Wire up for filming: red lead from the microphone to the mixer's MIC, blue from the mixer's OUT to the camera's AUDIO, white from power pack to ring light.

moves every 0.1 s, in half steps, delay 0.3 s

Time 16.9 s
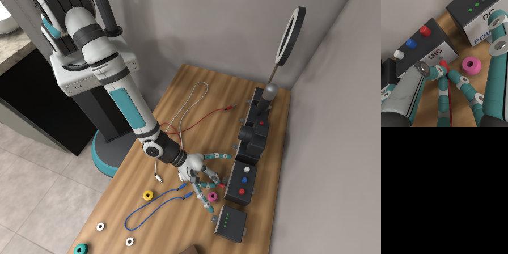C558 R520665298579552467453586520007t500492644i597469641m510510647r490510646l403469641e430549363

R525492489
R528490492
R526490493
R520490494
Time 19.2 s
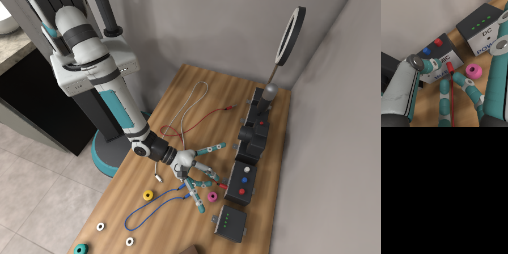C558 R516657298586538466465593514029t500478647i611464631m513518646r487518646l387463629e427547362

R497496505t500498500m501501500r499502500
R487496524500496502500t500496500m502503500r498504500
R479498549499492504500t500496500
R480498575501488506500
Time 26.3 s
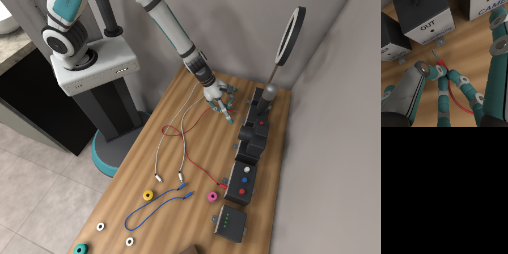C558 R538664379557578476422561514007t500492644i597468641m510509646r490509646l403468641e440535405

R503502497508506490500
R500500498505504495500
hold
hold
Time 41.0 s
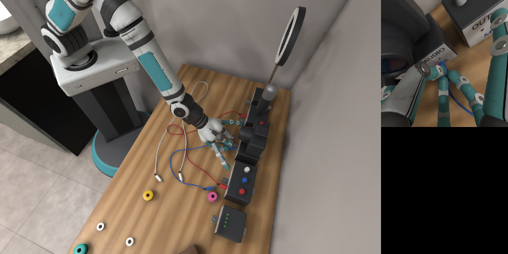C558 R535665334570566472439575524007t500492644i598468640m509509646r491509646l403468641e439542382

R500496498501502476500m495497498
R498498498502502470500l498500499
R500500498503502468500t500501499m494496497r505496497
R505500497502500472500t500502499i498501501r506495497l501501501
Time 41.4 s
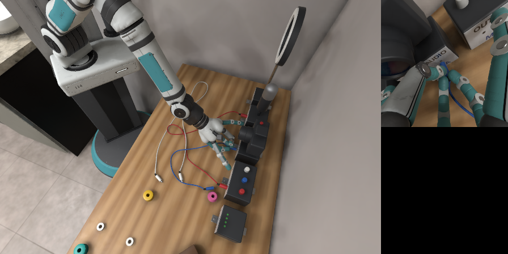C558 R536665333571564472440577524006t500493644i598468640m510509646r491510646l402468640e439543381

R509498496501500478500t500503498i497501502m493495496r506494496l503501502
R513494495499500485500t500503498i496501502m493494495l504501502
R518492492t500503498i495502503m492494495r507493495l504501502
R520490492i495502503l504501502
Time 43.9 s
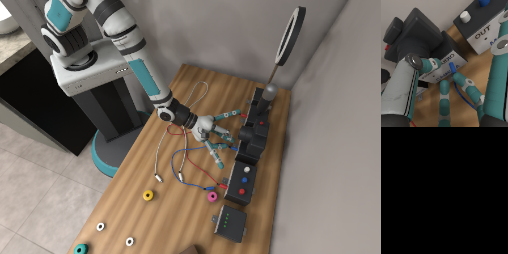C558 R533657334586543472464590526030t500477646i611464631m513519647r486519646l387464629e437542380

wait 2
R485498476502498500500t500501500m500499500r501499500
R474498449503494503500t500503499i501500499m498497499r501498499l501500501
R466498429503490505500t500501500i502500498m500499500r500499500l500500499
R464498423503486507500t500501500m499499500r500499500l501500500
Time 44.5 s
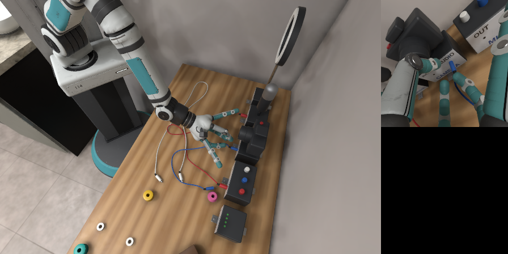C558 R532657335586543472464590526030t500477646i611464631m513519647r486519646l387464629e436541380

R461498418500482510500t500499501i503499497m500501501r500500501l499500499
R461498416497478514500m500501500
R461498416494478517500
R459500417491480521500i503499497
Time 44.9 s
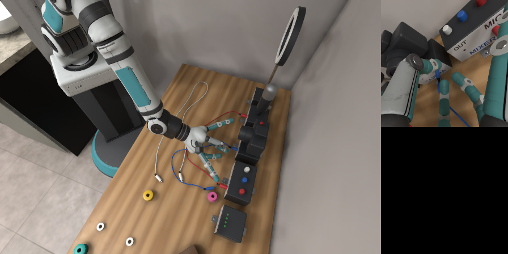C558 R527657324586546478460588526027t500479646i610464632m513517646r487518646l388464630e431542372

R458504419489482522500
R463512424489484522500
R477528448492488519500
R487542477497492514500
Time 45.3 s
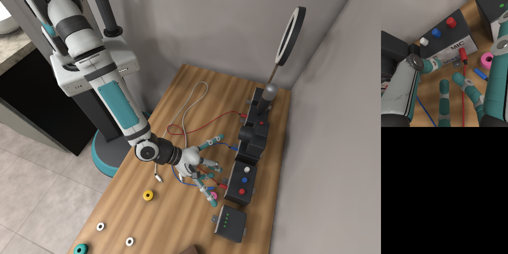C558 R519657306583554490448584516028t500478647i611464631m513518646r487518647l387464629e424545362

R493530494
R496508499500500502500
hold
hold
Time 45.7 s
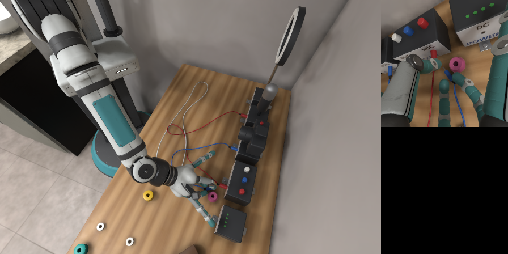C558 R512664292575566495434575505028t500478647i611464630m513518646r487518647l387464629e423551356

R501508506500496500500
R504518511500490500500
R504522511500488498500
R500520510500490498500
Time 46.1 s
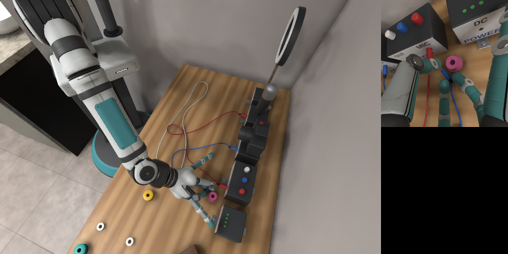C558 R512665292574567495433574505028t500478647i611464630m513518646r487518647l387464629e424552355

R498518510500492498500
R499514506500494500500
R497510503500496500500
R497506503t500502500i501499499m500499500r502498500
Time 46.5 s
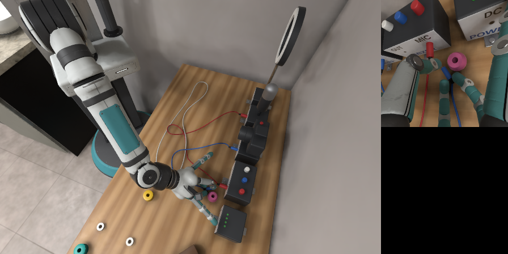C558 R513669294574567500433574501028t500478647i611464630m513518646r487518647l387464629e425556353

R497506503t500506500m498496501r504496500
R500506502t500509500m495494501r505494500
R502506502t500506500i501500499m493493501r503496500
R500506502t500506500m496497500r501500500
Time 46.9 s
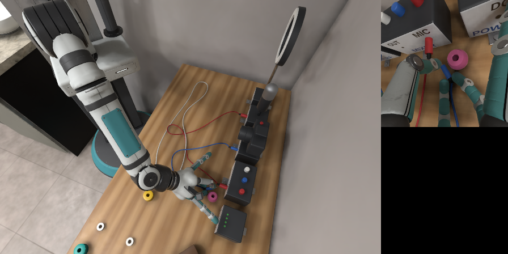C558 R513672295575567503433575498027t500478647i611464631m513517646r487517647l387464629e426558352

Rt500503498m497499498r503499499l501500501
R498500502t500505497i498501501m496498497r505498498l505501505
R496494501t500504498i497501503r505497499l506502505
R492486500t500503499i496501503l506502505
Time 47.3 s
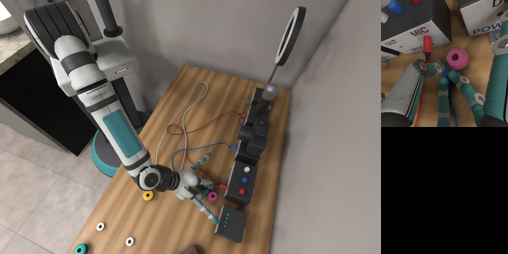C558 R513673295574567503433574498012t500486647i612464630m509509648r489510646l387464629e426559352

R484476499i498501502l506502505
R480468498i498501501l506502505
R478466497r504499498l506502505
R480468498i499500500l504501503
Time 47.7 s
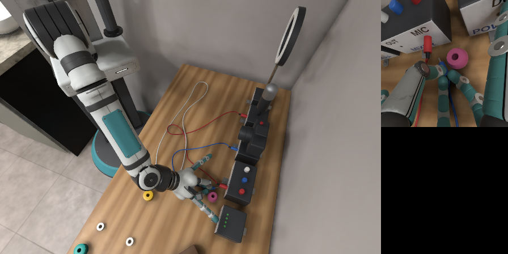C558 R513673295574567503433574498007t500492645i607465635m510508646r490509646l393465634e425558352

R486474499i496501503r504499498l501500500
R492480500i494502504l499500499
R494488501l501500500
Ri497501502l503501502
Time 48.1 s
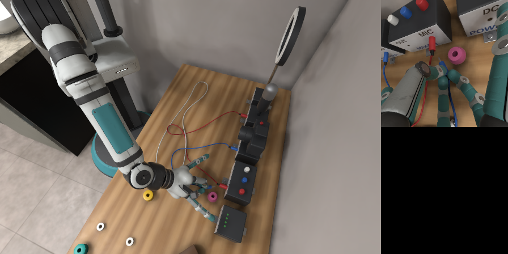C558 R509667294575567503433575498006t500492644i604466636m510508646r491508646l398467638e422553354

Ri498500501
Rl503501502
hold
R497488505500502500500
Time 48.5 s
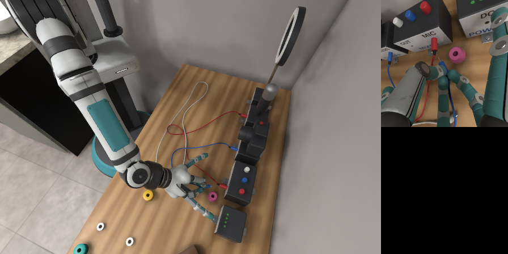C558 R508664294574567503433575498006t500492644i599468640m510508646r491508646l400468639e421551354

R495468515500508500500
R493450533498516498500
R488448557498526498500
R491462570500530498500
R505484573500528498500
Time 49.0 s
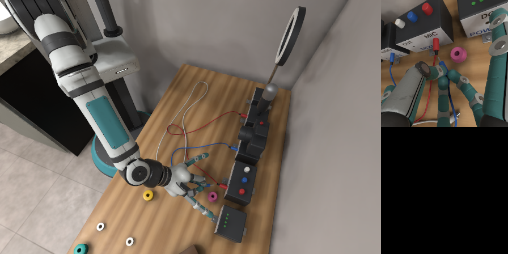C558 R508661295575567501433575500006t500492644i597468641m510508646r491508646l402468641e421548356

R519506563500524498500
R530520550500522498500
R536526534500520498500
R536530522500518498500
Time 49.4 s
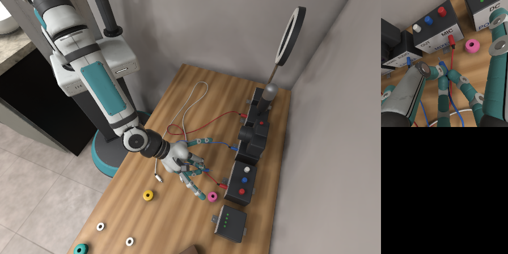C558 R506654306575565487436576511006t500492644i597468641m510508646r491508646l402468641e419536369

R534532512498514500500
R531534500498510500500
R524528495500506498500
hold
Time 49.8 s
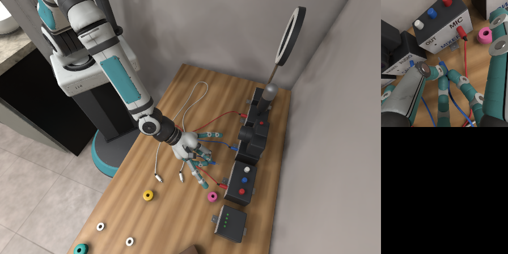C558 R513659316572565476439576521006t500492644i597468641m510508646r491508646l402468641e426537374

R500500500
hold
hold
R507498495
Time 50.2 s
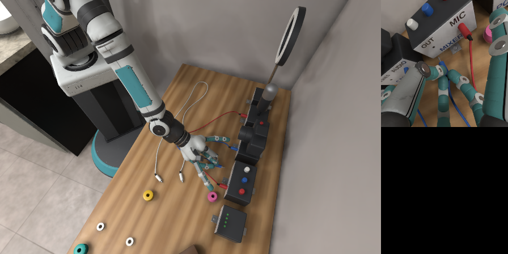C558 R520666316571564471441577525006t500492644i597468641m510508646r491508646l402468641e431542373

R518496492
R520496492
R518498494498500500500
R513498495
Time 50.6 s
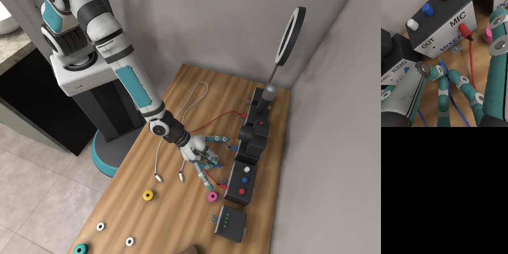C558 R520665316571564471441577525006t500492644i597468641m510508646r491508646l402468641e431542372

R509498496
R507496495
R505496497500498500500
R506498499
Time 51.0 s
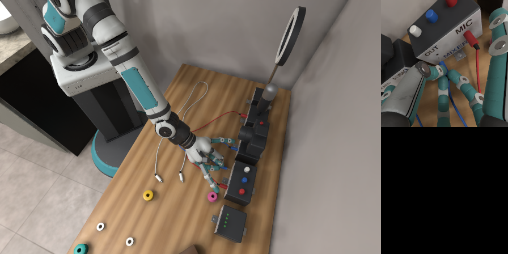C558 R525665314571564471441577524006t500492644i597468641m510508646r491508646l402468641e433544372

R506498501500496500500
hold
hold
hold
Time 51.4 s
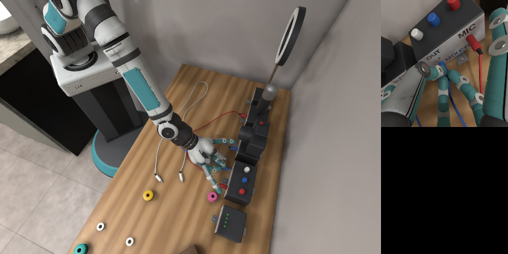C558 R527665313571564471440577524006t500492644i597468641m510508646r491508646l402468641e434545372

R507496497
R511494496498500498500t500501499i501500500m495498498r504498498
R509494498495500487500i502500499l499500499
R502496500491500474500l498499499
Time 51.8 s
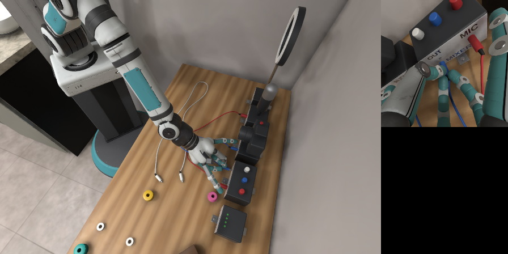C558 R527665313571564472440577523006t500492644i597468641m510509646r491509646l402468641e434545372

R498498500488500469500t500501500i501500499m494496498r505497498
R500500500488500469500t500502500i499500500m494496497r505496497l501500500
R504502499489500473500t500503499i498501501m493495496r506496497l502501501
R509500496491500477500t500503498i496501502m493494495r506495496l503501501
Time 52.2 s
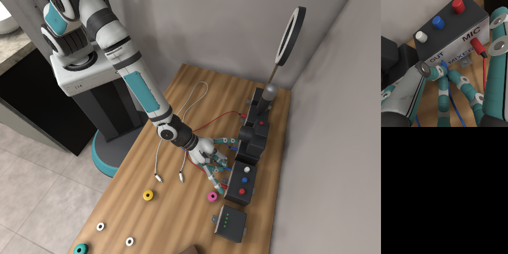C558 R528665313576557470447582521006t500493643i599468640m510509646r491509646l402468640e435546371

R513496495493500484500t500503498i495502503m492494495r507495495l505502503
R518492494i494502503l506502503
R520490494i495502503l506502503
R518492494i496501502r508496497
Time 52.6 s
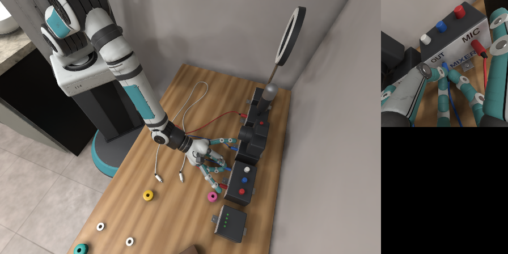C558 R528666313585541467462591515004t500496643i597468641m510508646r490508646l403468641e437552367

hold
Rl502501501
Rt500496504i522493485m498503502r501502502l478493485
R498498502t500498504m497501502r503500502
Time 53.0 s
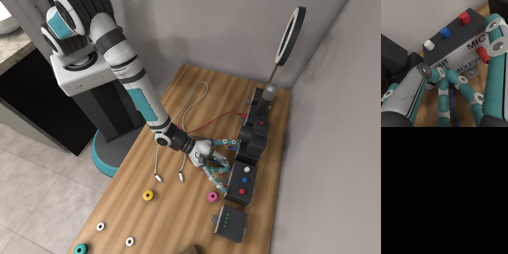C558 R531665312586537466465593514000t500496642i591470644m508506644r493506644l409470644e438553367

Rm497500502
Rt500502501m496499501r505497502l489495491
Rt500497500m496500502r505499502l492495493
R500494502t500494500m500507500r500507499l491494492
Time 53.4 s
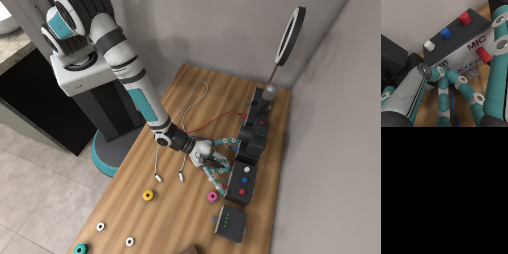C558 R532664312587537466466593513001t500494644i600467639m508506645r493507646l401468639e438553367

R497490503t500490500i501500499m504512500r496513498l491494492
R497486503t500490500m506516498r494518496l490493491
R495482505t500489500m509519498r491521497l487491487
R490478506m508516498r492518498l486490485
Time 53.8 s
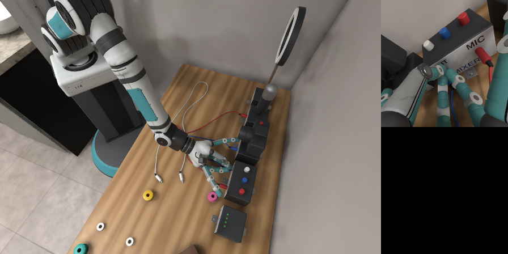C558 R531665311586537466465593513001t500490647i612464630m507505648r493504649l396468637e438553367

R486474507t500496500r494513499l484489484
R484468509m500499502r499500502l483488482
R481464510m498494502r502493503l482487480
R477472509m497493502l492492490
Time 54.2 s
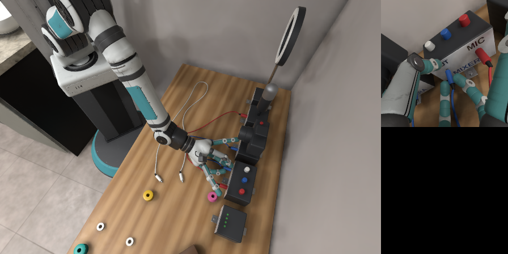C558 R531664312586538465464592512030t500479647i613464629m513520645r487520644l396471638e437551368

R478486507r503494501l503501503
R480490506l505503505
R483492504l503503504
R489494504m500499500
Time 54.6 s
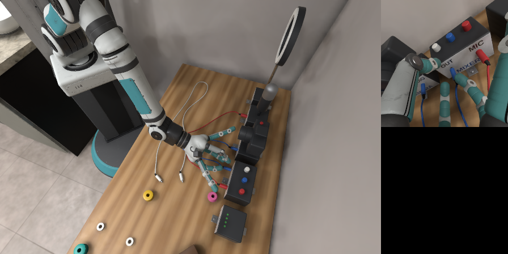C558 R527658314586537466465593513034t500477647i613464629m515521646r485522646l382460623e434547370

hold
hold
R505500497508496510500t500501500m499499500r500499500
R512504492516494520500t500503498i499500501m498498499r501498499
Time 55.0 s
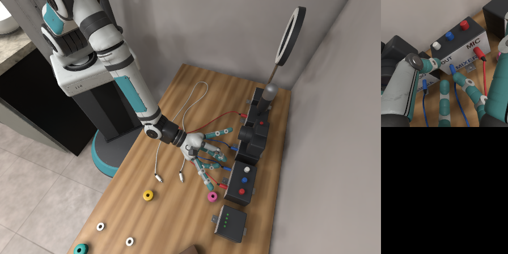C558 R524657315587537466465593513031t500477647i613464629m514519647r486519646l389463630e432545370

R516504491518496530500t500501500i500499500m499499500r501499500
R518506494515498536500
R516504493509502535500
R512508492502504527500
